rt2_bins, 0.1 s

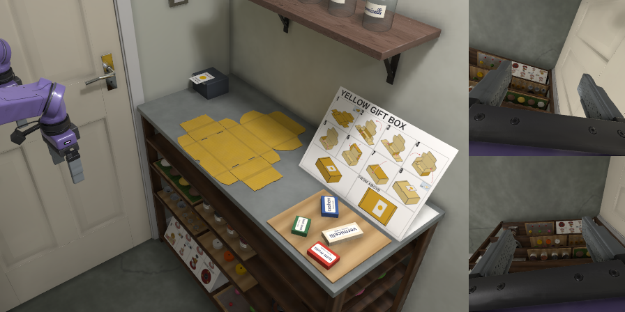R 430 -165 243, 0 0 -100, 0 100 0, 94. L 430 164 243, 0 0 -100, 0 100 0, 94. Base. Camera 127 -1093 980, 54 56 -62, 72 -69 1

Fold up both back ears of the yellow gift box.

0 128 128 128 128 128 128 0 128 128 128 128 128 128 0 131 128 126
